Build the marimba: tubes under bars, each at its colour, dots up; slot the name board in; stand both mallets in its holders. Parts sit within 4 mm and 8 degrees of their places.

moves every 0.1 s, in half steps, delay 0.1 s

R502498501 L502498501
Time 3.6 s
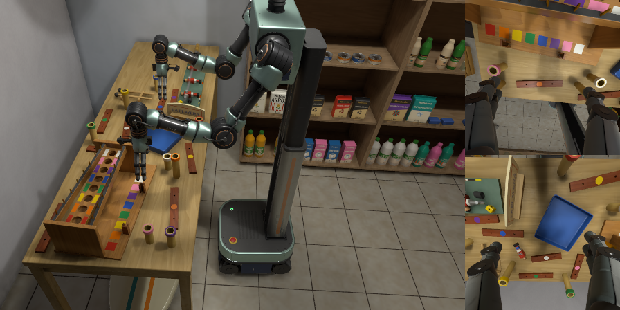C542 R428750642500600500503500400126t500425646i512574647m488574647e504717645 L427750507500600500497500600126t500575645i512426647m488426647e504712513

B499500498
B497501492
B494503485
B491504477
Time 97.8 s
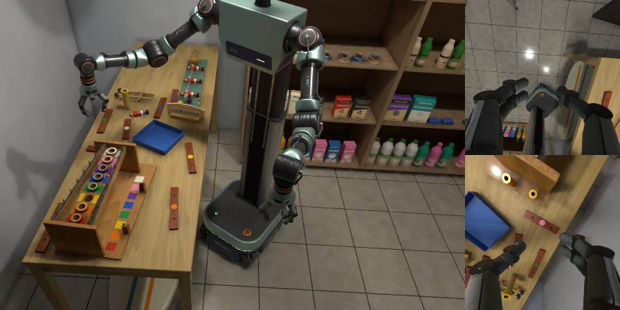C542 R357749590499600500409499459052t500465645i512534647m488534646e423699634 L549743439501600500400501501044t500531645i512470646m488469647e579699512

B491495448
B488494438
B487493436
B488493438
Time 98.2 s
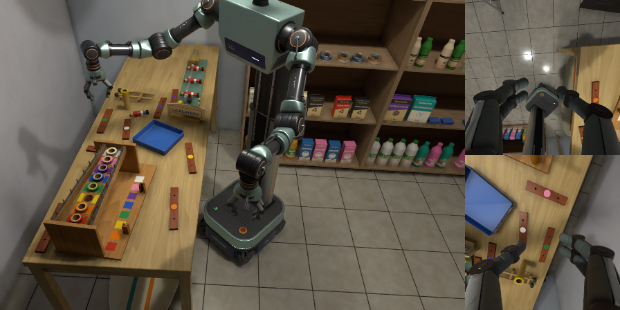C542 R355749625498600500403499474052t500465645i512534647m488534646e427699657 L520743446501600500402501518044t500531645i512470646m488469647e564699513

B490495447
B492497460
B496498478
hold
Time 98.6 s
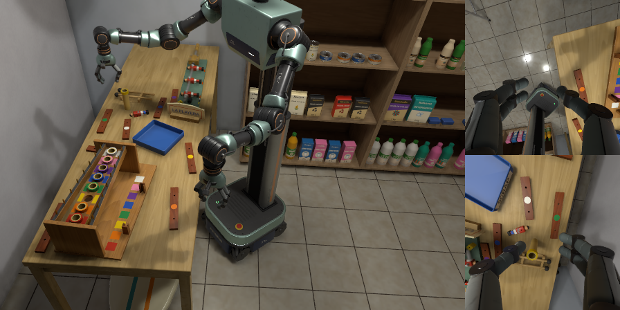C542 R357749656499600500401499487052t500465645i512534647m488534646e434699680 L496742456501600499405501531044t500531645i512470646m488469647e546699516

hold
hold
hold
hold
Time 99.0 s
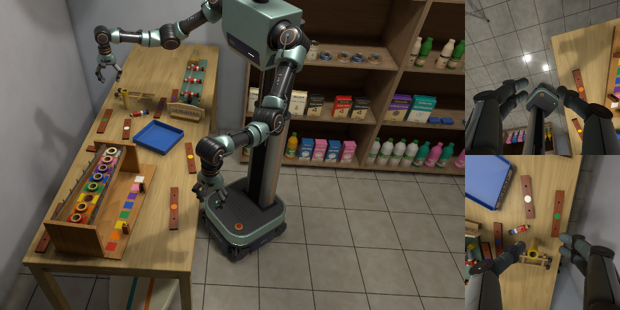C542 R358749658499600500401499488052t500465645i512534647m488534646e435699682 L494743456501600500405501532044t500531645i512470646m488469647e545699516

R506510519500504500500
R511526535500510500500
R516546559499520497500
R519558578499526497500
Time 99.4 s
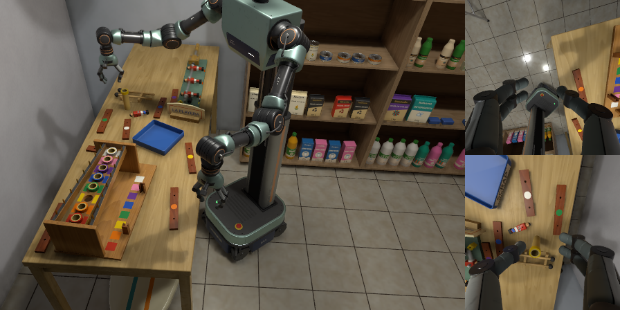C542 R359753663499600500400499494052t500465645i512534647m488534646e436700684 L494743456501600500405501532044t500531645i512470646m488469647e545699516

R524570592499530497500
R523568589500530500500
R520560574499526502500
R517548554499520502500
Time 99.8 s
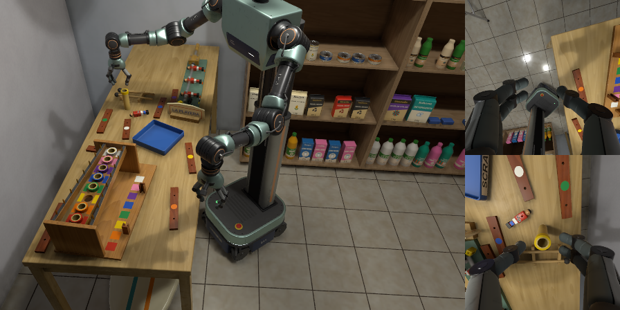C542 R363768681501600500401501516053t500465645i512534647m488534646e440701696 L494743456501600499405501532044t500531645i512470646m488469647e545699516

R511538531499512502500
R505528512
R504514502
R503502499
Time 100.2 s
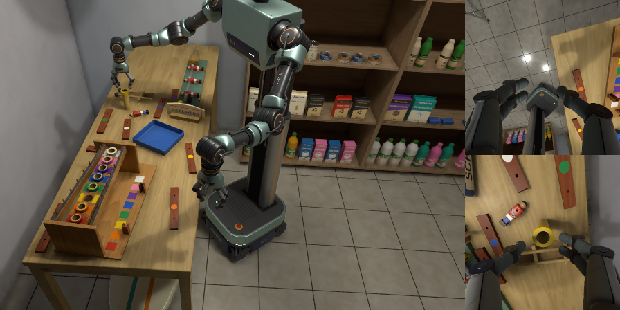C542 R365776687500600499403500523053t500465645i512534647m488534646e442702699 L494743456501600500405501532044t500531645i512470646m488469647e545699516

hold
hold
R503514499
R501530498503502499500t500504500i500496500m500496500
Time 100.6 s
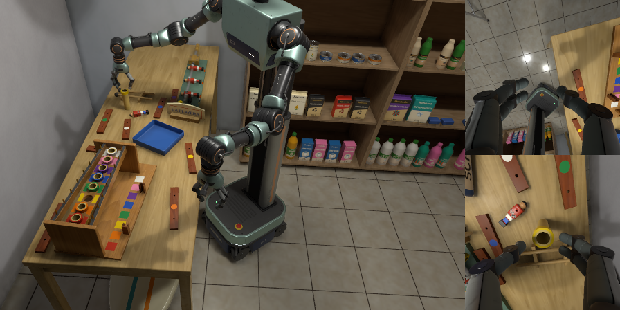C542 R364777687500600500403500523053t500465645i512534647m488534646e443702699 L494743456501600499405501532044t500531645i512470646m488469647e545699516

R501534498i500495500m500495500
R503526499t500505500i500495500
R504514500t500504500i500495500m500495500
R504504500t500504500i500495500m500495500
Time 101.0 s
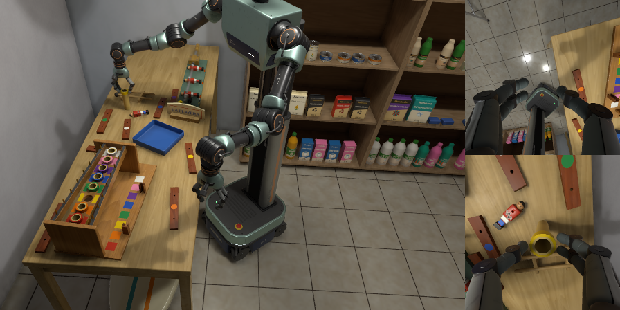C542 R364784687500600501403500524044t500469645i512530647m488530647e441703694 L494743456501600500405501532044t500531645i512470646m488469647e545699516

R504500502t500504500i500495500m500495500
Rt500504500i500495500m500495500
Rt500504500i500495500m500495500
Rt500501500i500499500m500499500
Rt500506499i500496499m500496499
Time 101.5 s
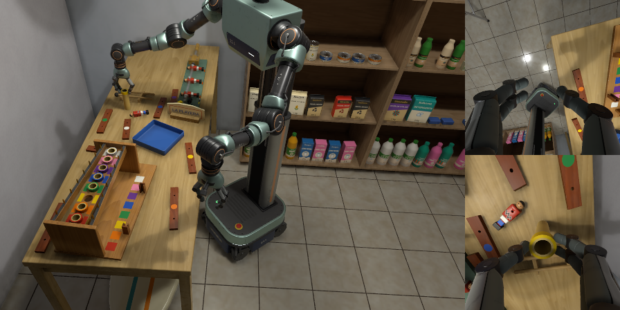C542 R364784687500600501403500524036t500472646i512525647m488525647e441703693 L494743456501600499405501532044t500531645i512470646m488469647e545699516

Rt500510497i500493498m500493498
R504494502t500511497i500492498m500492498
R502480501499500502500t500512497i500491498m500491498
R498460504498500504500t500511497
R488434514499508506500
